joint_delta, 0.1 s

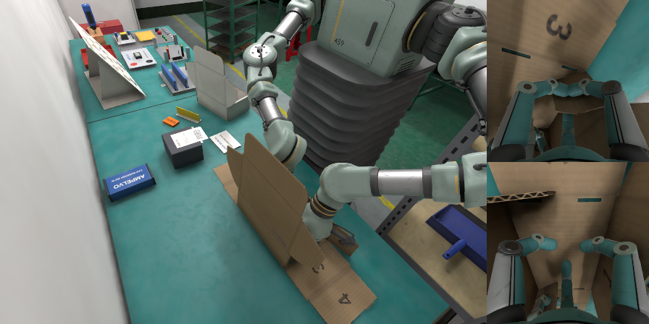R joints 71 -16 -102 56 -128 89 80, 461 166 25, 0 1 -100, -86 50 0, 38, tips 0 -26 136, 20 16 136, -25 12 135. L joints 82 52 -117 107 -145 61 112, 505 302 36, 34 0 -94, 53 83 20, 0, tips 0 7 130, 5 -2 130, -11 -6 133. Torso joints 411. Base. Camera 782 460 655, -39 -57 -72, -84 54 3

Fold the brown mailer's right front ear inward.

R569534518604520551518494t500502498i500496497m504500498 L497497500490508494492501t500488493i485508487m520511484 B500500500
